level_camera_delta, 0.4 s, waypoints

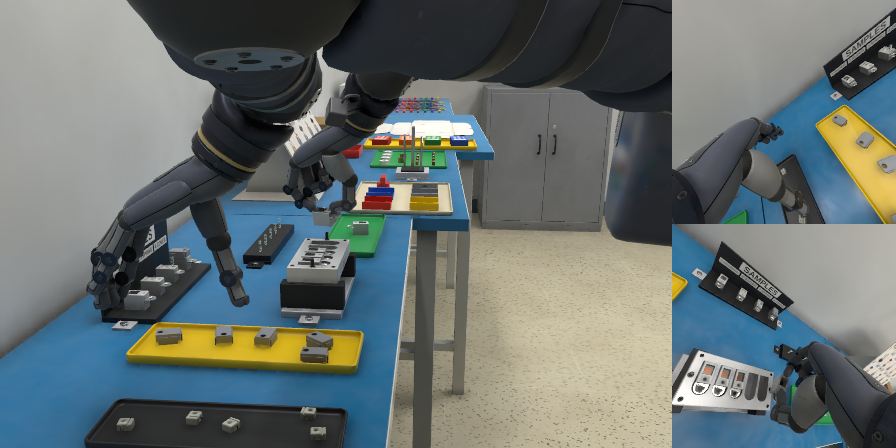R -19 228 925, 10 98 15, -88 2 48, 13, tips 17 27 107, 18 65 109, 6 45 63, -10 43 56, -22 41 51. L -150 221 598, 0 100 0, 99 0 -14, 96, tips 15 12 123, 21 -106 124, 4 -106 125, -13 -107 122, -28 -104 102. Base. Camera 331, 0 26 97, 100 1 0

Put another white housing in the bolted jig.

R493518470502462499487t501508496i501491496m500500500r500500500l500500500 L500500500 B500500500
